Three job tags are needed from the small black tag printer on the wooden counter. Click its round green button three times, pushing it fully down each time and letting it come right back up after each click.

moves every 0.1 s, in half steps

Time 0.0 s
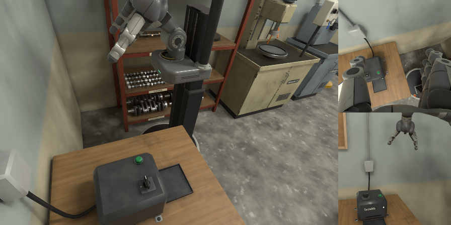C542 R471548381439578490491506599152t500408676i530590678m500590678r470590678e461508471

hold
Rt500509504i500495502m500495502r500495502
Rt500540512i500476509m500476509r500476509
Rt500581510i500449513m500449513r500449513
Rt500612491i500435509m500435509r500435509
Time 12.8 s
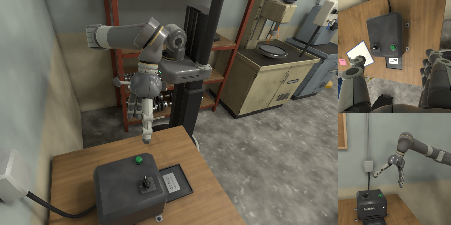C542 R489607360494593463473534590152t500408676i530590678m500590678r470590678e431573456

hold
hold
hold
hold
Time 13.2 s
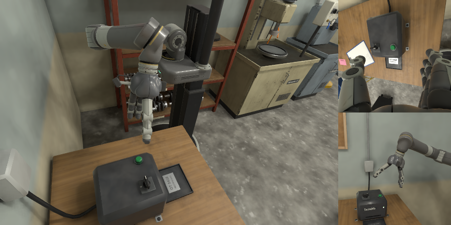C542 R489607360494593463473534590152t500408676i530590678m500590678r470590678e431573456

hold
hold
hold
hold
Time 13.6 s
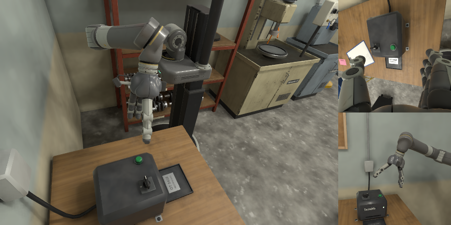C542 R489607360494593463473534590152t500408676i530590678m500590678r470590678e431573456

done
